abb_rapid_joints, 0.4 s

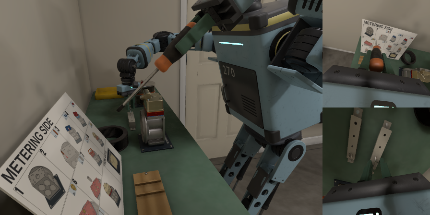R joints 111 43 -111 92 -88 72 -75, 517 -261 921, 0 0 -100, 84 54 0, 23. L joints 137 80 -84 129 -100 83 50, 443 363 1253, 73 0 -68, 0 -100 0, 29. Torso joints 476. Base. Camera 556 735 1276, -19 -92 -35, -98 21 -3
T_ROB_R: MoveAbsJ [111.1,42.9,-111.1,92.1,-87.8,71.6,-74.7], vmax, fine, tool0;
T_ROB_R: g_MoveTo 22.5;
T_ROB_L: MoveAbsJ [136.6,80.3,-84.1,129.4,-99.7,83.1,49.8], vmax, fine, tool0;
T_ROB_L: g_MoveTo 28.9;
Set_torso [476.0];
Set_base [0.0,0.0,0.0];

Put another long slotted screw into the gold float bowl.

T_ROB_R: g_MoveTo 0.0;
T_ROB_L: MoveAbsJ [136.6,80.3,-84.1,129.4,-99.8,83.0,49.8], vmax, fine, tool0;
T_ROB_L: g_MoveTo 11.1;
Set_base [0.1,0.1,0.0];
